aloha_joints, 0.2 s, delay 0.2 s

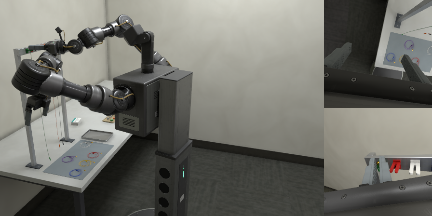R joints 142 -14 -107 85 -34 -34 -15, 558 259 1383, 80 60 0, 60 -80 -1, 8. L joints 154 61 -130 137 -80 15 -9, 403 407 1094, 29 6 -96, 20 -98 0, 110. Torso joints 705. Base. Camera -707 1257 1659, 44 -82 -37, -88 -48 2
[2.689, 1.063, -2.267, 2.392, -1.397, 0.269, -0.164, 1.00, 2.479, -0.243, -1.864, 1.485, -0.600, -0.601, -0.270, 0.08, 0.705, 0.000, 0.000, 0.000]

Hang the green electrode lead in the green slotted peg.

[2.689, 1.063, -2.267, 2.392, -1.396, 0.268, -0.164, 1.00, 2.479, -0.244, -1.863, 1.485, -0.602, -0.601, -0.269, 0.21, 0.705, 0.000, 0.000, 0.000]
